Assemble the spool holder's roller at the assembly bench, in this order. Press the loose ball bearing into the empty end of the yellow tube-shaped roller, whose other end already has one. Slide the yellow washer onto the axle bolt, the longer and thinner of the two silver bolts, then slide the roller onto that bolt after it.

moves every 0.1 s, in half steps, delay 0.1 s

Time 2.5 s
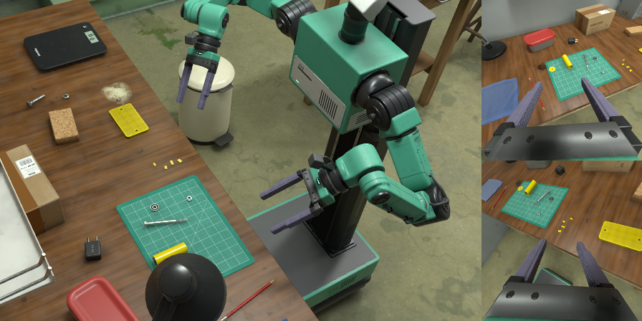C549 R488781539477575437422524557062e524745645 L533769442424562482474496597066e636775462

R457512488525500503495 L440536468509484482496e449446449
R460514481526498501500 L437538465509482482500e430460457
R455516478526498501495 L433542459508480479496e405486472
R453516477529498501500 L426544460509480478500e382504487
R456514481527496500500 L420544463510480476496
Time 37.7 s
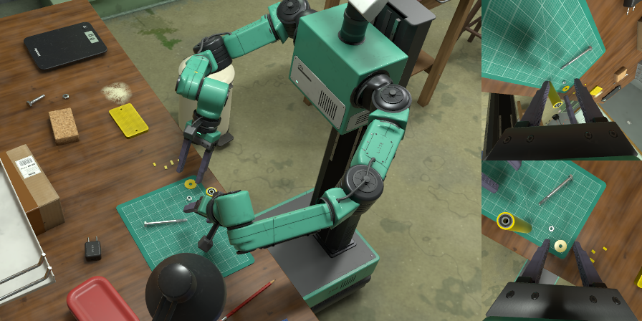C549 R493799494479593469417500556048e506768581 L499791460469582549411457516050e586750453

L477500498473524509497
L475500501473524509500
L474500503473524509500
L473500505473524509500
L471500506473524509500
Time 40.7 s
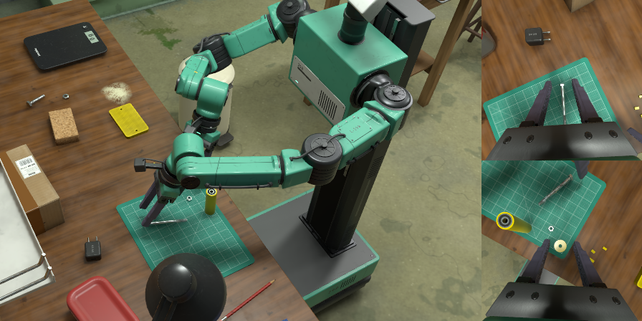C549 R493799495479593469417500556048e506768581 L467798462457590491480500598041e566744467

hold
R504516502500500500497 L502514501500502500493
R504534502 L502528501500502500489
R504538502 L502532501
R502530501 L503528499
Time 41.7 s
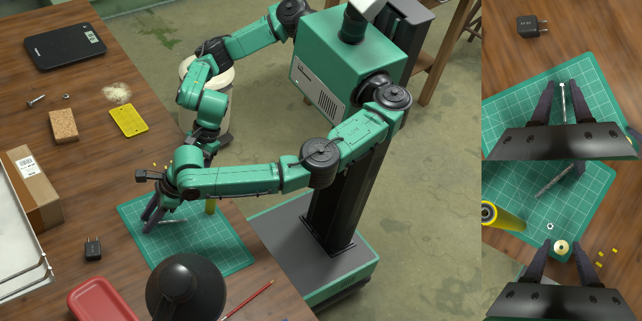C549 R493808494479592468417500556045e507772583 L467807462457590492481500598030e565748468

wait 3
R502500501500500500460 L504498502500500500470
R502500501500500500460
R502500501500500500460 L502498501
R501500503500500500471
hold
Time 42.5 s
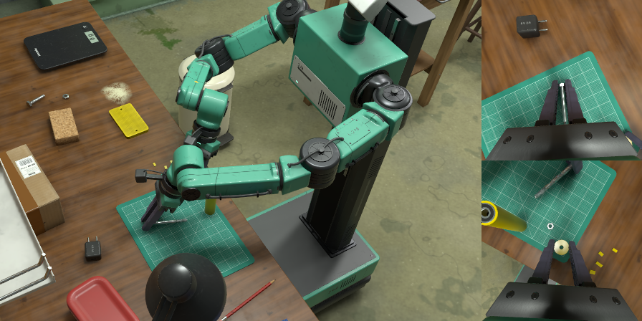C549 R493808494479592468417500556028e507772583 L468807462457590492481500598014e565748468

hold
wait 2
R502482501 L506482501503498499500
R502460501 L512468499506496496500
R502430501 L521466497513488491500
R504412500 L534472494520482487500
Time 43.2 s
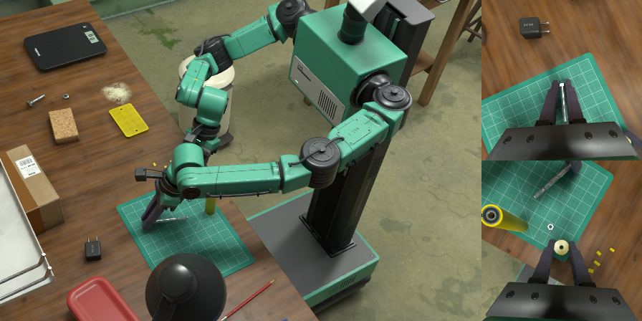C549 R493804494479592468417500556028e506771583 L468804462458591493480498598014e566746467

R512402497502498501500 L538476494525480485500
R525400494502494501500 L537478492526478484500
R548410488500488500500e489438472 L537478492526478484500
R569426482498484499500e489428477 L538478496525478485500
R584444478500480500500e497440474 L541478498525480485500
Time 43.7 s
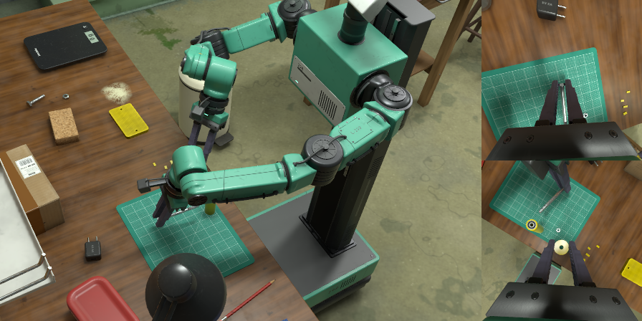C549 R499780493480592468415500552028e503758576 L477798459471595507460481590014e566744467

R595456475501476498500e505446467 L543482499526480484500
R600464473499476497500 L546488502526478484500
R600468473499476497500e515466460 L547494508524478483500
R595470475498476499500e519464460 L550494511524480483500
R584470478500478500500e522468460 L551494514526480484500
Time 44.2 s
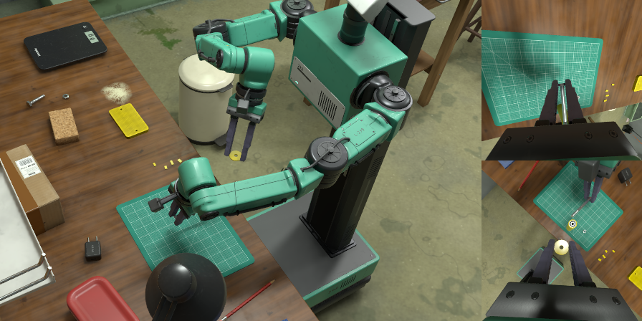C549 R523768486487593464406500534028e505744567 L488795459481595525440469574014e568744465

R562476486500484500500 L551492514526478484500
R542486491498490499500 L549494513525478485500
R521494497 L548496515525480485500
L547492514526480484500
L547492514526478484500
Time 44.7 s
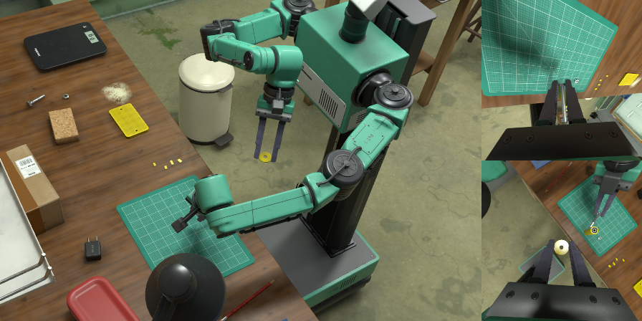C549 R538763482492592462402500521028e509739560 L500793462488589543423464552014e576746458

L547492514526478484500
L546494516526480484500
L545498517526480484500
L543498521526480484500
L542498523526480484500
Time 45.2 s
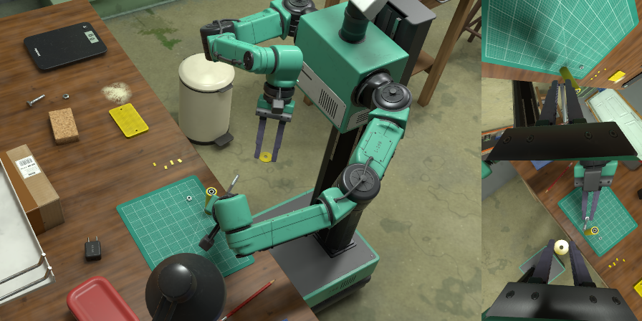C549 R538763482492592462402500522028e509739560 L512792465490579561409467527014e586751453

L540498522528478484500
L540500522527478486500
L540500522525480485500
L540498522526480484500
L539498521526480484500
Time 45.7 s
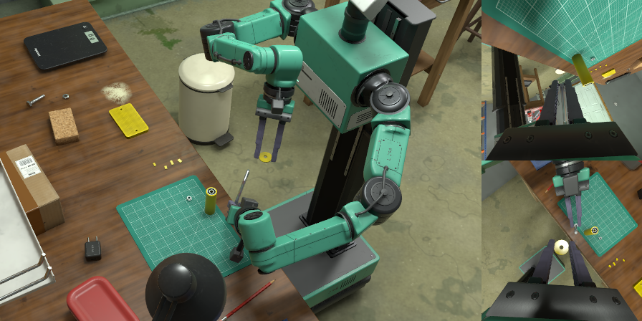C549 R538763482492592462402500522028e509739560 L523792470486564576403477501014e599757450

L540498519526480484500
L540500519526478484500
L538498518525480485500
L532498516520484490500
L523498513515488492500
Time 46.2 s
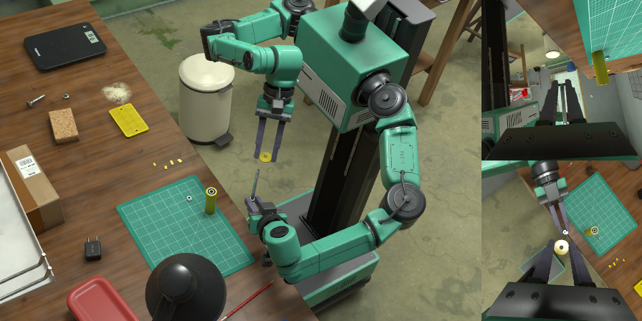C549 R538763482492592462402500522028e509739560 L534792475478546586403496477014e616759449

L512498508509494495500
hold
L501500503500500500500
hold
hold
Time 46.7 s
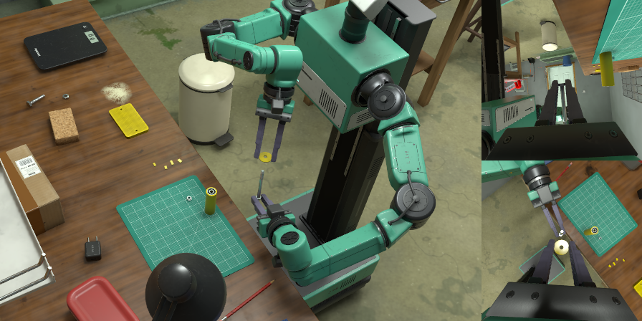C549 R538763482492592462402500522028e509739560 L536793476475541588404500473014e619759450

hold
hold
hold
hold
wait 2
L500498504
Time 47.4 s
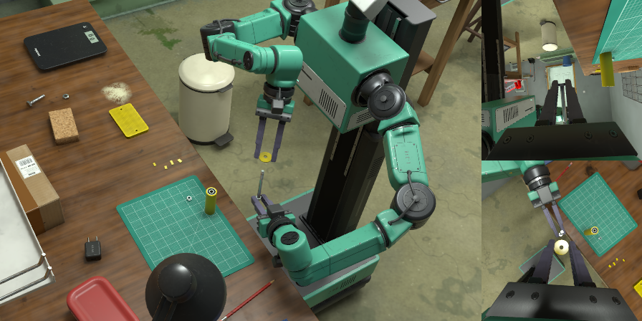C549 R538763482492592462402500522028e509739560 L536793476475542587404500473014e619759450

hold
L500498504
hold
hold
R499500493501498494500
R494500484503498488500
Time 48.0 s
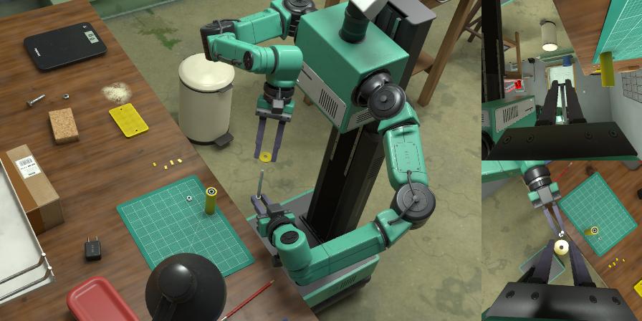C549 R538763481494593463402502521028e509739559 L536793476475542587404500473014e619759450

R491502473503500484500
R491504469503500484500
R493504474502500487500
R495504482499500493500
R497504492
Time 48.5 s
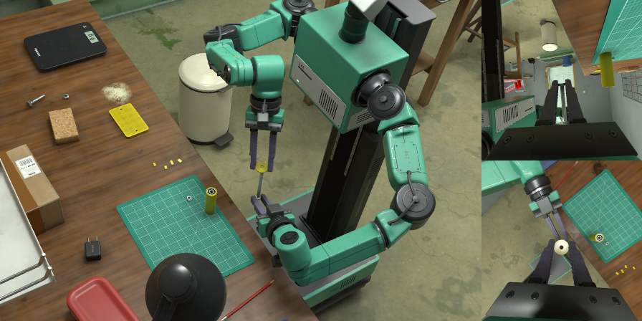C549 R535764474505594466403513521028e511740556 L536793476475542588404500473014e619759450

R500504500
R501504503
R501504503
R503502504
R505500504
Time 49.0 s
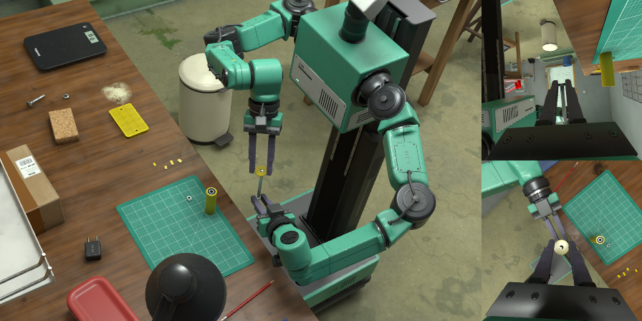C549 R535766473505594465403513521028e512741556 L536793476475542587404500473014e619759450

hold
R505500503
R505500507
R505500509
R505500504
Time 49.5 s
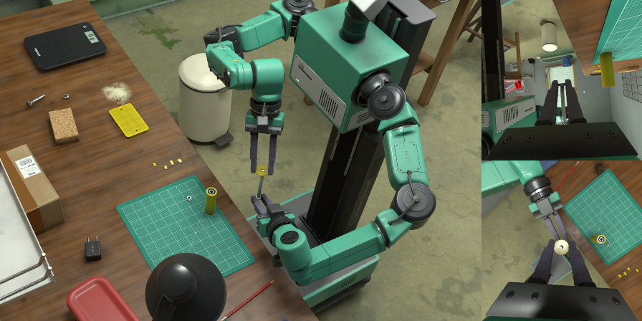C549 R536766474505594465403513521028e512741556 L536793476475542587404500473014e619759450

R505498498
R504500502
R503500508
R502500505
R502500501
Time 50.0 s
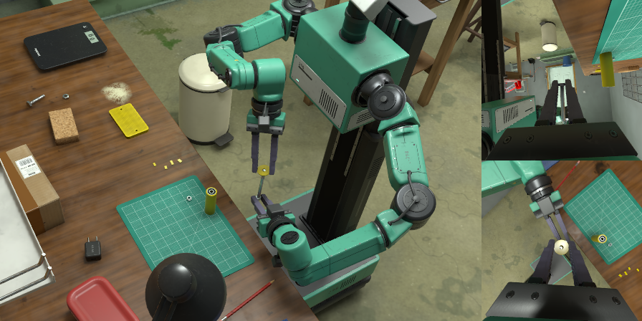C549 R537766474505594465403513521028e512741556 L536793476475542587404500473014e619759450

R502500501
R500500504
R500502504499500506500
R498502504496500513500
R497502501496500518500
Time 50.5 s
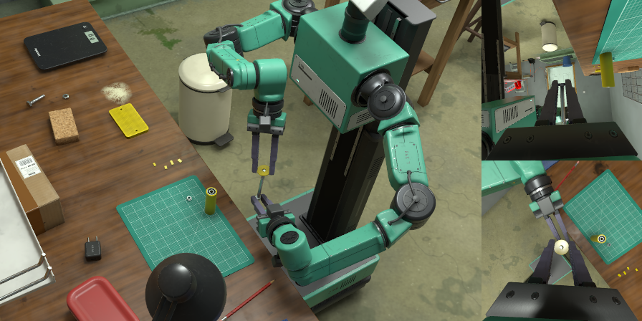C549 R537766474502594465403511521028e512741556 L536793476475542587404500473014e619759450

R497504501496500518500
R499504502497500512500
hold
hold
R499498502
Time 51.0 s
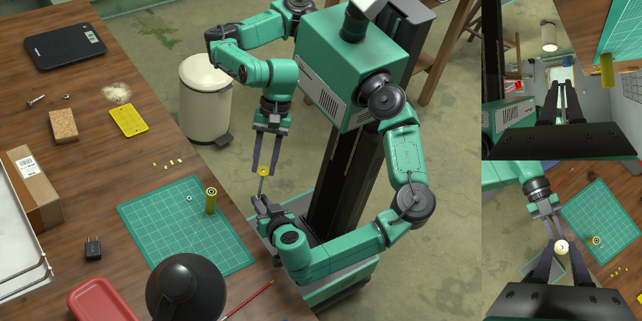C549 R536766474493592462402501521028e511739556 L536793476475542587404500473014e619759450

R499490502
R501486503
R502484505
R504488520499500502500
R507494537
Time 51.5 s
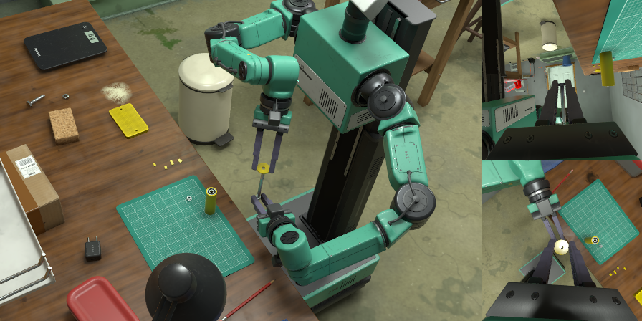C549 R537764475493592462402501521028e511738557 L536793476475541588404500473014e619759450

R509496542
R508496539502500501500
R506498525
hold
hold
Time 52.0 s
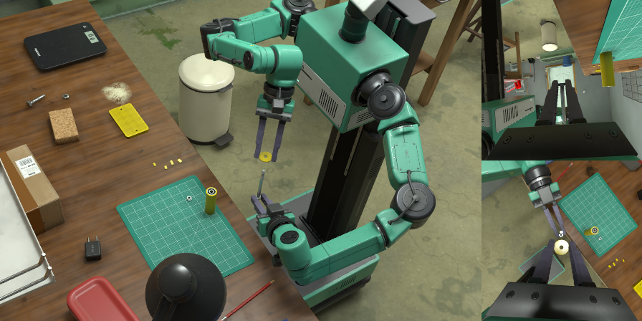C549 R538763482492592462402500521028e509739560 L536793476475542587404500473014e619759450

hold
hold
hold
hold
hold
hold
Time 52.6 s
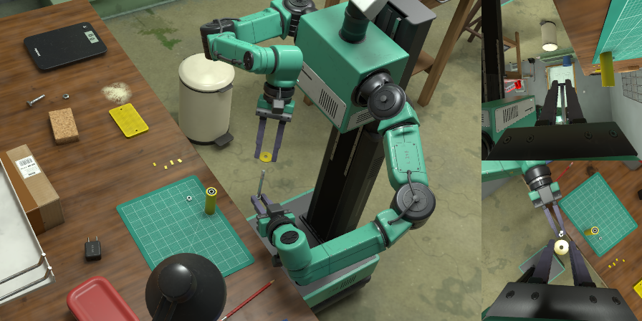C549 R538763482492592462402500521028e509739560 L536793476475542587404500473014e619759450

R499500493503500495500
R495500482503500490500
R493502474503500486500
R493504470503500486500
R495504473503500490500
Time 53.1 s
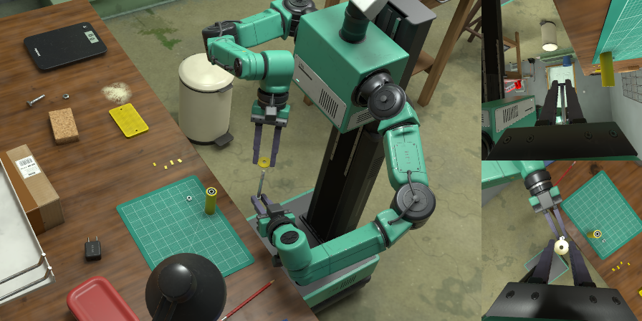C549 R536764476501594465403509521028e511739557 L536793476475542587404500473014e619759450

R497504483500500496500
R499504493
R500504500
R501504503
R501504503
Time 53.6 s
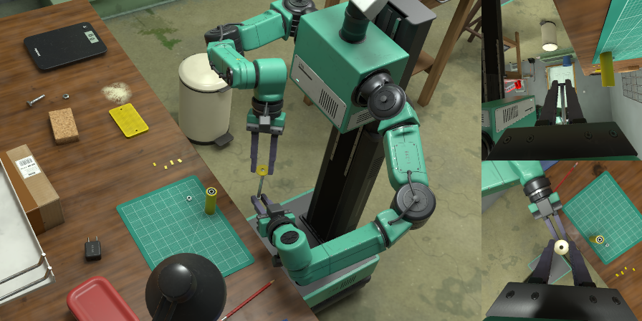C549 R536766473503594465403511521028e512740556 L536793476475542587404500473014e619759450

hold
R505500504
hold
R505500504
R504500506
